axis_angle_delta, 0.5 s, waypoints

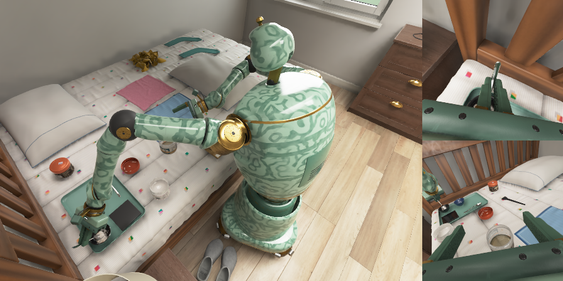R 502 213 211, 35 88 -32, 93 -37 0, 110. L 293 789 96, -26 67 -70, 93 36 0, 7. Base. Camera -158 587 923, 48 -44 -76, -65 -76 2

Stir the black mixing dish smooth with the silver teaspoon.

right position: 0.0 0.0 0.0
left position: -1.6 -0.8 0.7; rotation: 0.47 0.21 0.86 14.8; gripper: 0.0
